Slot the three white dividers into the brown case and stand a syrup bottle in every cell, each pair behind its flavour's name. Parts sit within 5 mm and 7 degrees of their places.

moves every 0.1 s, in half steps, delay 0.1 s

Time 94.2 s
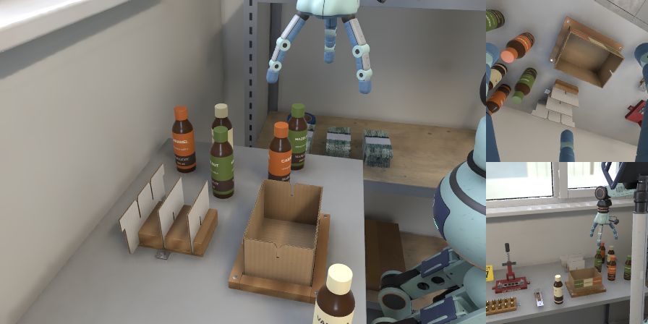C532 R529555406499600500467500406142t500418647i571541647m429541647e612482430

hold
B500502501
B502506504
B504513508
B505519512
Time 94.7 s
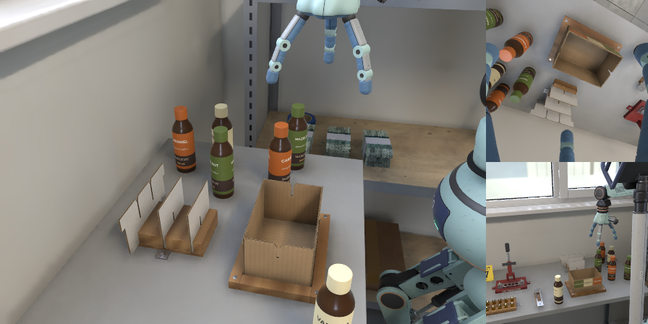C532 R528555403499600500468500405142t500418647i571541647m429541647e610482428

B506524515
B507529518
B508532520
B509534521
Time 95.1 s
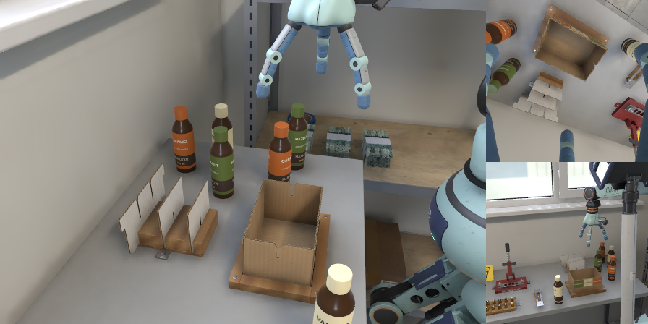C532 R523555387499600500473500404142t500418647i571541647m429541647e604482416

B509534521
B509534521
B508532520
B507529518
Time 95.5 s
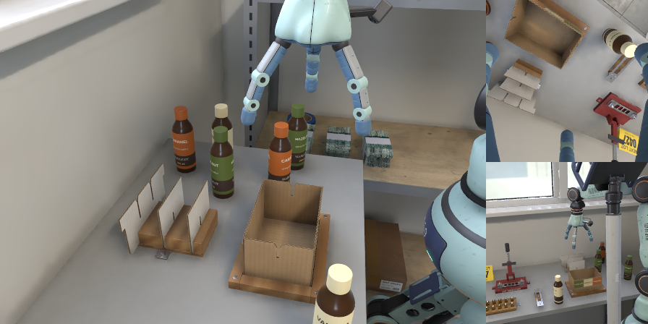C532 R517556367500600500480500402142t500418647i571541647m429541647e596482402

B507525516
B506520513
B504515509
B502508505
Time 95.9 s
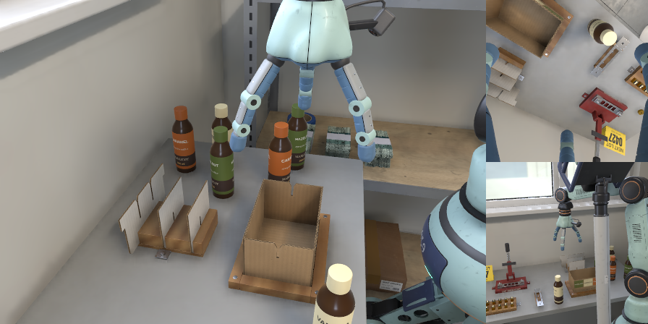C532 R514556354500600500484500401142t500418647i571541647m429541647e592482393

hold
hold
hold
hold
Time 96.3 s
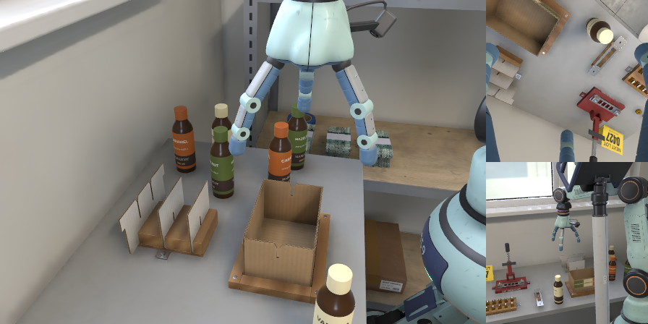C532 R515555354499600500484500401142t500418647i571541647m429541647e592482392

hold
hold
hold
R485512513500502500500t500509500i492495500m508495500
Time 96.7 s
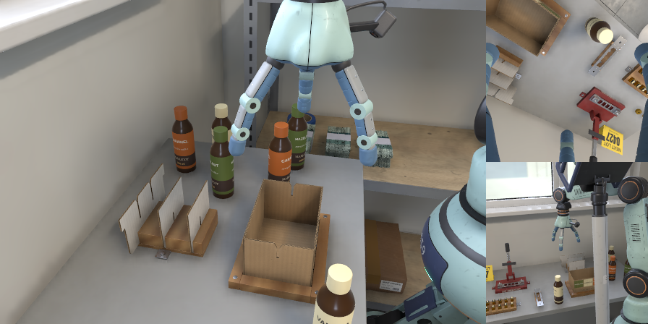C532 R515555354499600500484500401142t500418647i571541647m429541647e592482392

R467526526500506500500t500512500i490494500m510494500
R446540539500522500500t500511500i490495500m510495500
R432550550500536500500t500508499i491495499m509495499
R423556556500550500500t500506500i491495500m509495500
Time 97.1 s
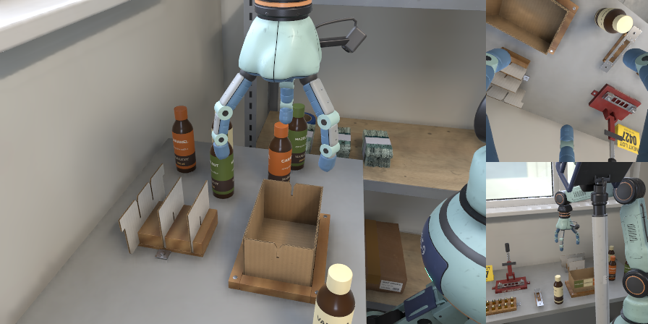C532 R504564362500600500469500405121t500431647i559534647m441534647e584484390

R423558558500558502500t500505500i491494500m509494500
R423558560502564502500t500506500i490494500m510494500
R421558560502570500500t500507500i490494500m510494500
R421558558500572500500t500508500i490495500m510495500
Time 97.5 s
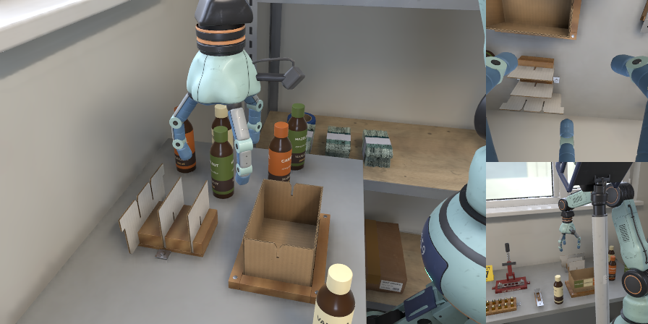C532 R487576375501600500428500431098t500439647i548527647m452527647e568491390

R423558558500572502500t500508500i490494500m510494500
R423556558502572502500t500508500i490494500m510494500
R421556558502572502500t500508500i490494500m510494500
R419558558500566502500t500509500i489494500m511494500
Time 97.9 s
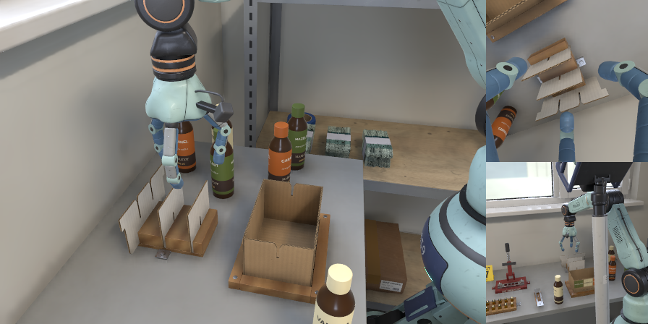C532 R469589388501600500402501479074t500448647i536521647m464521647e552502393

R421556558500560502500t500511500i489494500m511494500
R425554558500552502500t500512500i489494500m511494500
R429548554500542502500t500512500i489494500m511494500
R446536539502524502500t500512500i489493500m511494500
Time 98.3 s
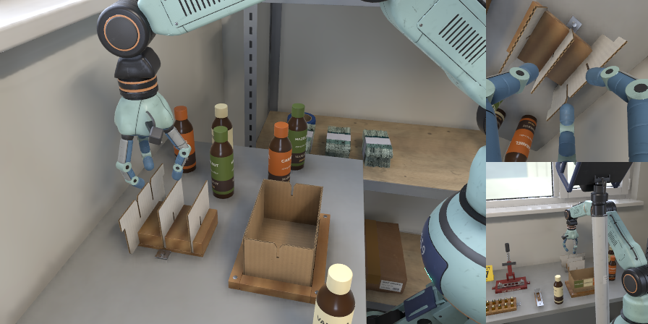C532 R453601401501600499402501518047t500462647i524514647m476514647e537518398

R465524524502510502500t500513500i495497500m505497500
R483510513t500513500i495497500m505497500
R494502504t500513500
Rt500507497i488493495m512493495
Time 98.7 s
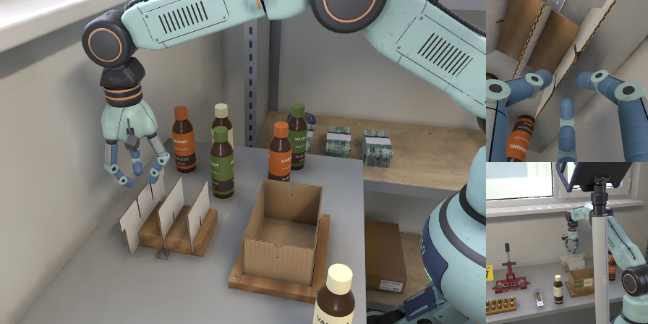C532 R448604405500600500403500523026t500478647i517510647m483510647e533524399

R500500498500500500500t500504499i498499499m502499499
Rt500502500
hold
R500502500
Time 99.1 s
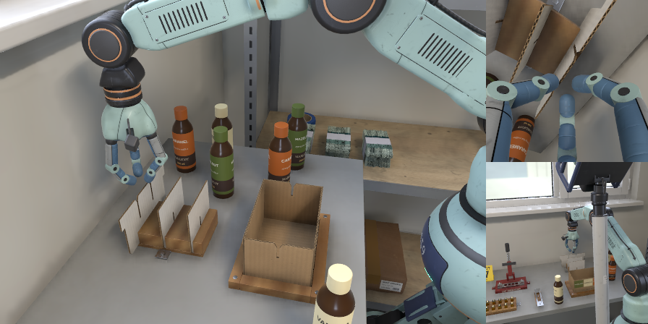C532 R448604404500600500403500523018t500482646i514508646m486508646e533525399

R502516498500502500500
R502530496
R502534496500502500500
R502532498
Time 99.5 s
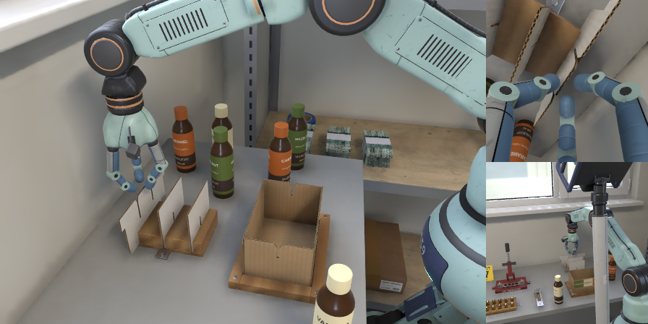C532 R448609404500600500403500524019t500482646i515509646m485509646e532526399

R500522500t500504498i496497498m504497498
R500516500t500500501i501500500m499500500
Rt500504499i495497498m505497498
Rt500508497i490495495m510494495
